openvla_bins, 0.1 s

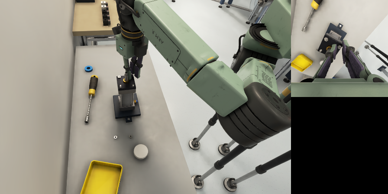R -47 -84 598, -8 62 78, 74 -49 46, 16. Base. Camera 584, 8 -62 -78

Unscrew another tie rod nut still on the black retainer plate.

128 128 128 124 156 164 33 128 128 128
